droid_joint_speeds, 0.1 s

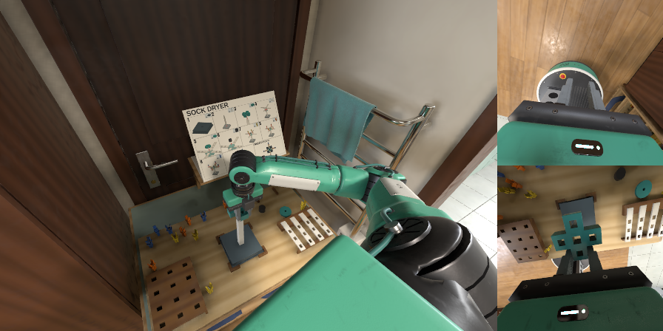R joints 34 55 -46 120 62 -98 61, 466 -299 1067, 1 0 -100, -18 -98 0, 27. L joints -50 -4 27 99 -157 53 -123, 5 401 704, 0 0 -100, 100 3 0, 30. Torso joints 859. Base. Head -38 42. Camera 118 -52 1657, 59 -46 -66, -61 -79 0

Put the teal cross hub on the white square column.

[-0.09, -0.02, -0.05, -0.07, -0.11, 0.11, -0.04, 0.85, 0.00, 0.00, 0.00, 0.00, 0.00, 0.00, 0.00, 0.73, 0.000, 0.000, 0.000, 0.00, 0.00, 0.00]
